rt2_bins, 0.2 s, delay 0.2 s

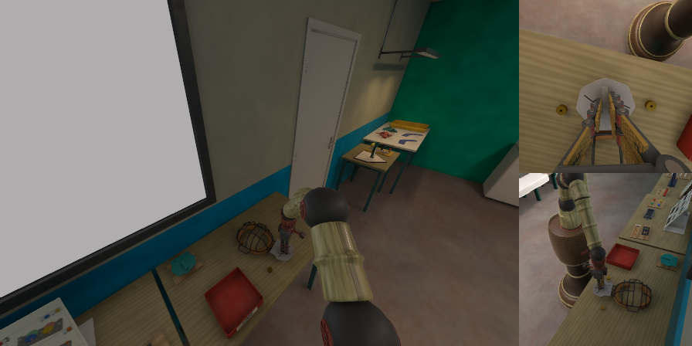R 626 -120 908, -1 0 -100, -71 71 1, 13. Base. Camera 68 168 1770, 83 -21 -52, -24 -97 0

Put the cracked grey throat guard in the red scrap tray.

0 128 128 131 128 128 128 241 128 128 128
